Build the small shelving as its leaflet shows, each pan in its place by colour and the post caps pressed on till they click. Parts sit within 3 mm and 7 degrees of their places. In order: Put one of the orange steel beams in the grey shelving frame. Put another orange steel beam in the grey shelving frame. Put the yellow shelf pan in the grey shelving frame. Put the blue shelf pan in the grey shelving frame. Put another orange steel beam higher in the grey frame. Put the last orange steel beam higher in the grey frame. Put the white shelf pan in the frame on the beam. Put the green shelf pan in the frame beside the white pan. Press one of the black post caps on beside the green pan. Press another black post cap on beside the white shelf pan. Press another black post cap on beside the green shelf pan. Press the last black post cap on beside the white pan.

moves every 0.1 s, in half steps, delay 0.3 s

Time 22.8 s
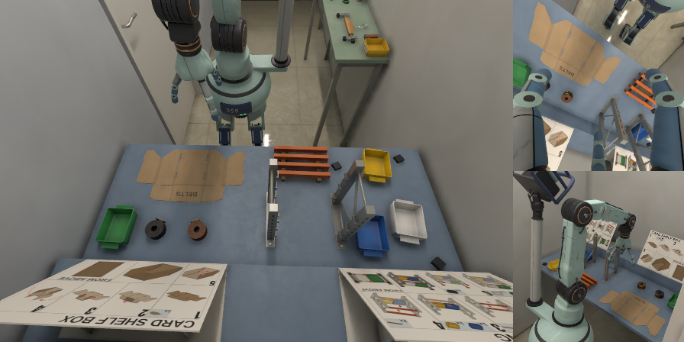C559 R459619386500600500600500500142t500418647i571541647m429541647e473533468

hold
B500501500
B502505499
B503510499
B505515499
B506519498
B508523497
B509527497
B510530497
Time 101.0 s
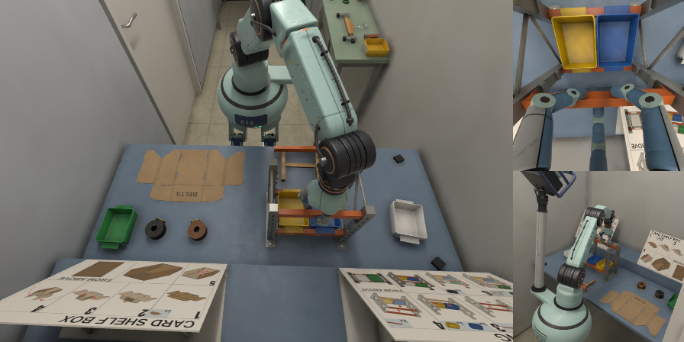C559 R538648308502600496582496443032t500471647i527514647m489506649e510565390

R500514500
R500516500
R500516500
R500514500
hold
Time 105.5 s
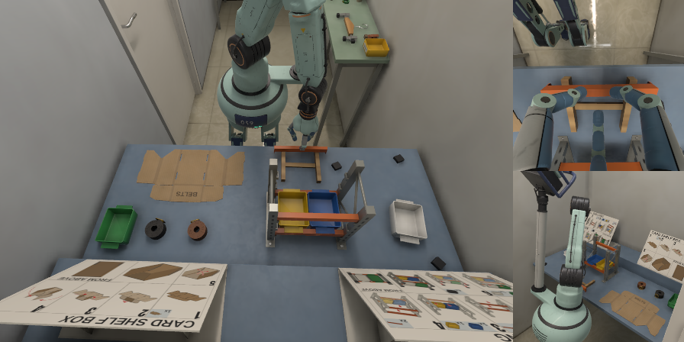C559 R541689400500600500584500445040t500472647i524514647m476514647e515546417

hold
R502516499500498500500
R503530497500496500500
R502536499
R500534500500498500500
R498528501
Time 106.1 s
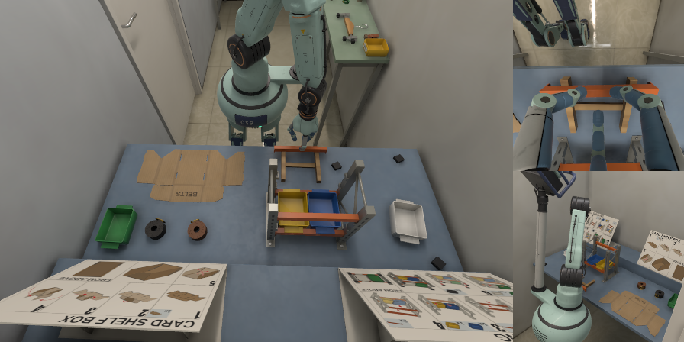C559 R542691400500600500584500446040t500472647i524514647m476514647e518548414

R500518500
hold
R500502500
hold
hold
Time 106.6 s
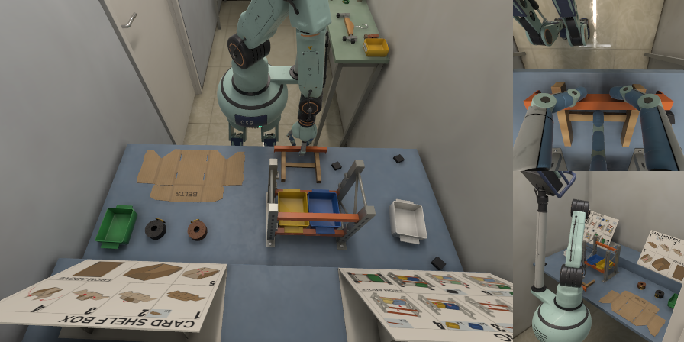C559 R542699399500600500585500447040t500472647i524514647m476514647e522552409

hold
Rm507497501
hold
Rm507496501
Rm506496501
Rm507496500
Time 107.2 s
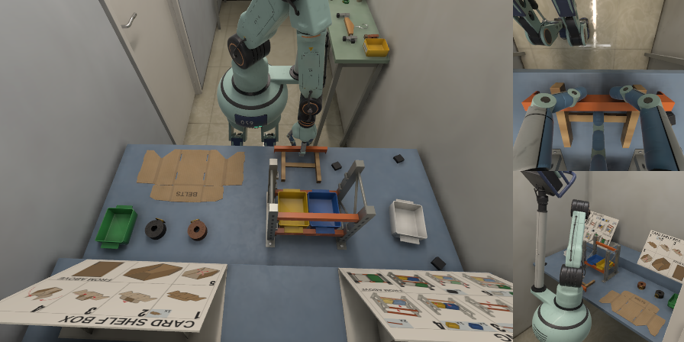C559 R542699399500600500585500447037t500472647i524514647m480512648e522552409

Rm508495499
Rm509495498
Rm509494497
Rm510494497
hold
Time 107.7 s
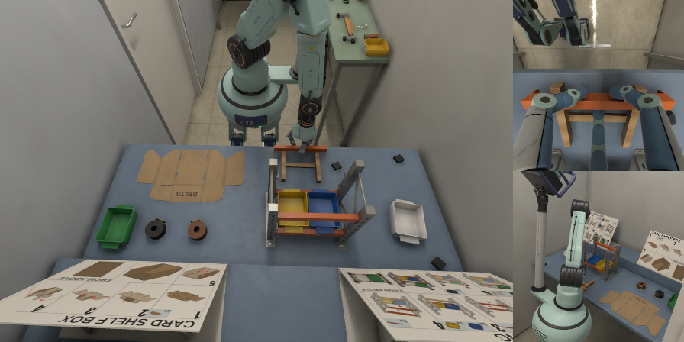C559 R542699399500600500585500447032t500471647i525514647m487507649e522552409

hold
R500494500i498502499m508495496
R500484500t500502499
R500470500
R500460500
R500456500
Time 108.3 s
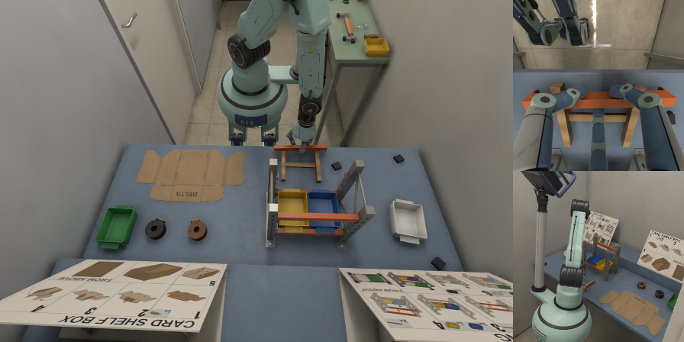C559 R542698399500600500585500447031t500471647i526513647m489506650e521551411

R500460500
R500472500
R502484499
hold
hold
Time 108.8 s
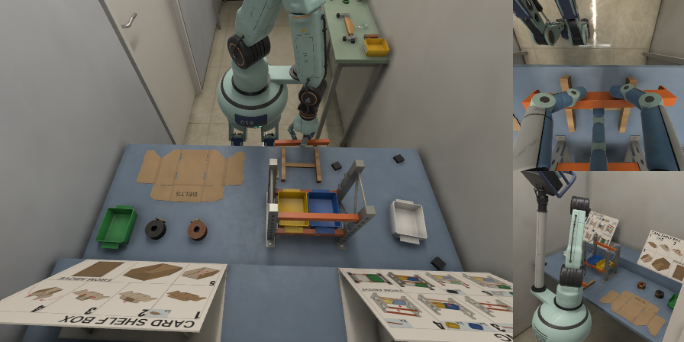C559 R542687399500600500585500447031t500471646i526513646m489507649e514544418

hold
R499482483
R498464463497500500500
R498444440
R498426422496500501500
